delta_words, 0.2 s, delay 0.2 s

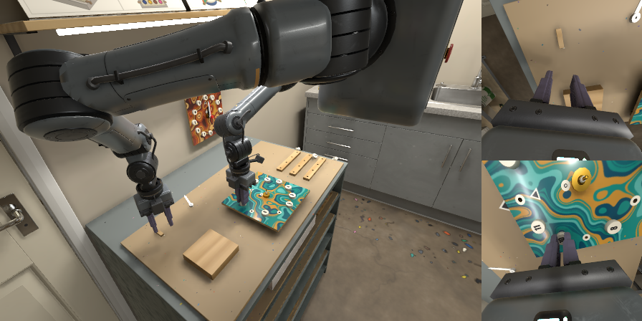R -31 566 661, 1 100 0, 75 0 -66, 12. L -277 530 524, 0 100 0, 85 0 52, 36. Base. Camera 633, -4 52 85, 100 7 0

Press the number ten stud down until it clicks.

R right 1 up 1 tipaway 0 L up 1 near 1 B500500500
